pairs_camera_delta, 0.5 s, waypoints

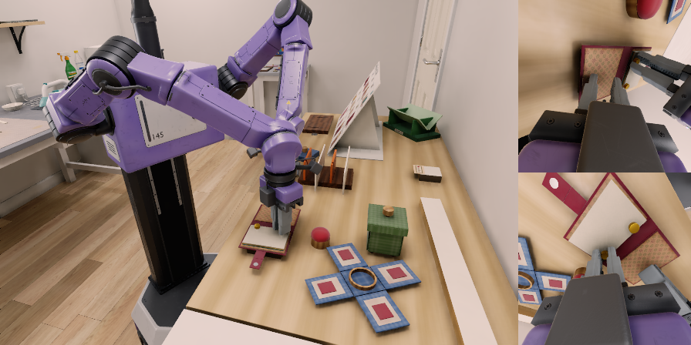R 52 124 736, 5 88 48, -57 -36 73, 13. L 49 83 815, -13 98 -17, -26 -20 -94, 25. Base. Camera 1303, -5 -88 -47

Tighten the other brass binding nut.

R: position x=+1 y=+0 z=-1 rotation rx=-0.4 ry=-5.8 rz=-3.1 grip=+15 | L: position x=+1 y=+4 z=+2 rotation rx=+0.9 ry=+0.1 rz=+0.3 grip=+1 | base forward=+0 left=+0 turn_left=+0.0
